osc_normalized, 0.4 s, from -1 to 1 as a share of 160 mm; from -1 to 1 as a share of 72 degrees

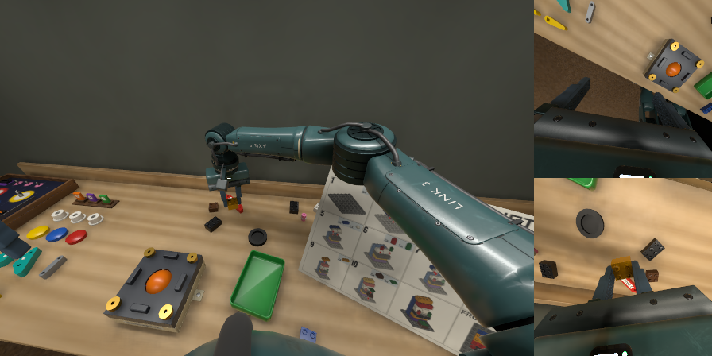R 535 39 959, 1 0 -100, -16 99 -1, 30. L 321 399 1102, 1 -1 -100, 0 -100 1, 110. Base. Camera 116 -12 1349, 80 -11 -59, -14 -99 0

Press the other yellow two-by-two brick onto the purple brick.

[0.001, -0.001, 0.607, -0.001, 0.002, -0.036, 0.63, 0.000, 0.000, 0.000, 0.000, 0.000, 0.000, -1.00, 0.000, 0.000, 0.000]
